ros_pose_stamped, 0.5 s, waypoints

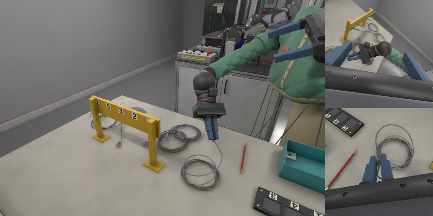R 668 489 109, -6 76 -65, 96 21 16, 10. L 540 491 414, 84 -37 -39, -25 -91 32, 110. Camera 846 990 512, 0 -87 -50, -100 1 -1
right_pose: {position: {x: 0.6683, y: 0.4889, z: 0.1086}, orientation: {x: -0.542, y: -0.728, z: -0.316, w: 0.276}}
right_gripper: {position: 0.0102}
left_pose: {position: {x: 0.5401, y: 0.4910, z: 0.4145}, orientation: {x: 0.833, y: -0.025, z: 0.512, w: 0.207}}
left_gripper: {position: 0.1100}

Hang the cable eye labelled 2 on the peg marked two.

right_pose: {position: {x: 0.7169, y: 0.4549, z: 0.1850}, orientation: {x: -0.325, y: -0.849, z: -0.393, w: 0.137}}
right_gripper: {position: 0.0003}
